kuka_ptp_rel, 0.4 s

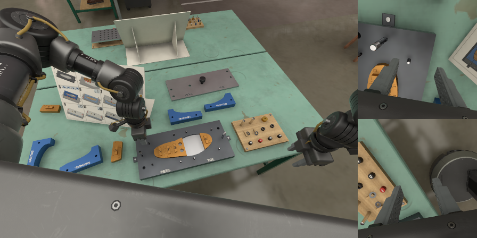R joints 95 59 -120 128 -68 -13 60, 369 -373 947, 0 0 -100, -100 -10 0, 48. L joints 88 27 -123 120 -60 -19 107, 392 206 889, 0 0 -100, 95 31 0, 58. Torso joints 835. Base. Head 9 59. Camera 118 10 1515, 52 8 -85, 15 -99 0

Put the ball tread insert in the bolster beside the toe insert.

R: PTP_REL {A1 -0.18, A2 -0.01, A3 -0.04, A4 -0.10, A5 0.14, A6 -0.15, A7 -0.11}
L: PTP_REL {A1 -3.41, A2 15.33, A3 -0.99, A4 6.44, A5 0.30, A6 -7.05, A7 -12.18}
SET_torso({t1 1.2})
